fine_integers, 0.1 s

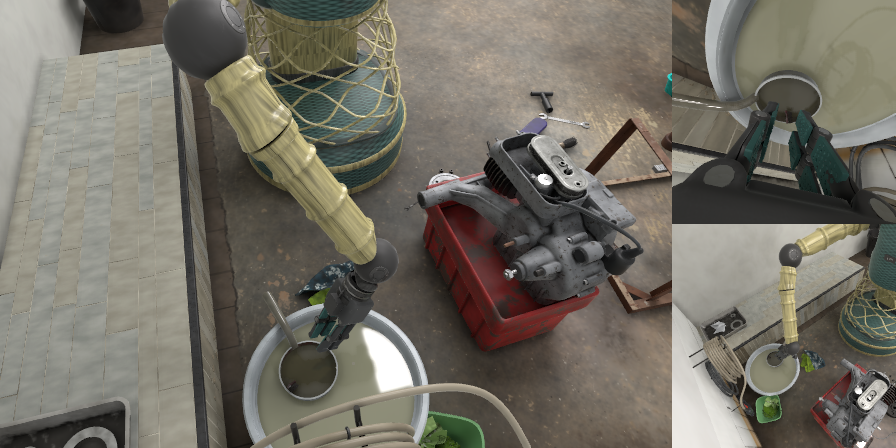R 832 -186 243, 21 -49 -85, 96 26 9, 26. Camera 1211 -259 1193, -57 14 -81, 24 97 0
83164,-18586,24255,16192,20669,-3658,2600

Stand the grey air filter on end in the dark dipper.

81500,-14870,27837,17185,19122,-2821,3901
